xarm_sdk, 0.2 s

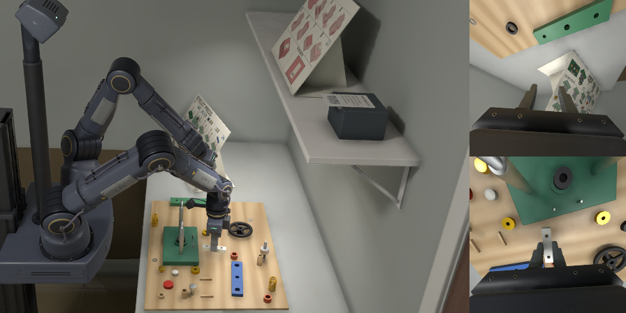R 516 -82 61, 1 0 -100, 19 98 0, 17. L 505 266 167, 34 58 -74, -86 50 0, 43. Base. Camera 354 -1588 1190, 12 88 -47, 99 -9 8
right.set_servo_cartesian([516.1, -82.2, 61.1, -180.0, 0.3, 169.3])
right.set_gripper_position(128)
left.set_servo_cartesian([505.4, 266.4, 167.4, -179.7, 41.9, -120.0])
left.set_gripper_position(334)
base.move(0.0, 0.0, 0.0)

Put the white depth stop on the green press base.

right.set_servo_cartesian([511.3, -78.6, 74.6, -180.0, 0.3, 179.4])
right.set_gripper_position(93)
base.move(0.0, -0.1, 0.0)
